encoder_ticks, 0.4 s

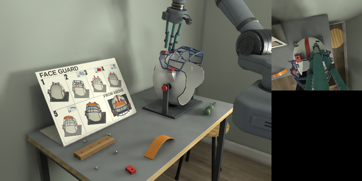R joints 39 -16 38 56 -25 85 -80, 652 -300 312, 22 -10 -97, 51 -83 20, 32. Torso joints 718. Camera -15 760 472, 62 -72 -31, -76 -65 0
2496,1861,2483,2683,1764,3020,1136,32,718

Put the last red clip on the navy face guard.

2494,1863,2479,2677,1766,3030,1132,32,718
